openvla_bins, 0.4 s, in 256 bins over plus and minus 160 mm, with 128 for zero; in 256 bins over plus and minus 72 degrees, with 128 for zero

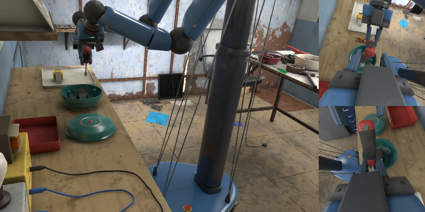R -328 -203 1273, 20 93 -30, -93 8 -36, 26. L -293 -244 1178, -31 38 87, 93 -8 36, 60. Base. Camera 1350, 8 -91 -41

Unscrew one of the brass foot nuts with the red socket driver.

128 128 128 128 128 128 0 124 133 139 128 128 128 163 128 128 128
